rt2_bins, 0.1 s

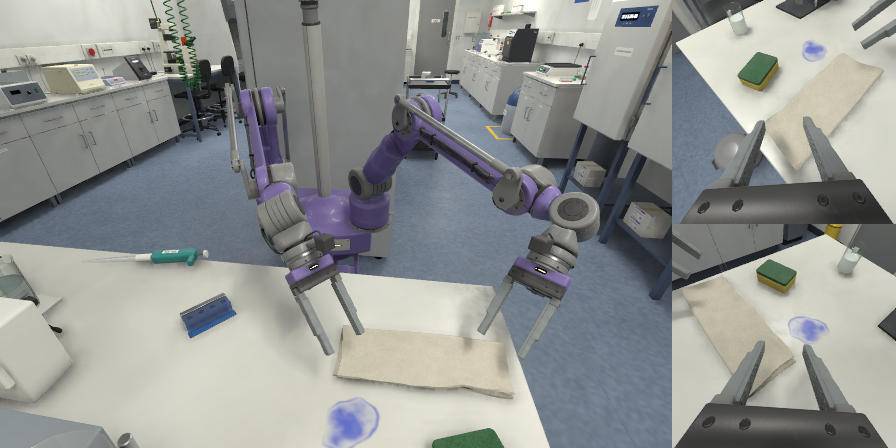R 615 184 76, 48 53 -70, 74 -67 0, 55. L 579 449 76, 55 -46 -70, -63 -77 0, 55. Camera 995 244 528, -85 -15 -51, -17 99 -2

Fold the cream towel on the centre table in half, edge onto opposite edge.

0 114 125 138 128 128 128 78 114 132 138 128 128 128 79
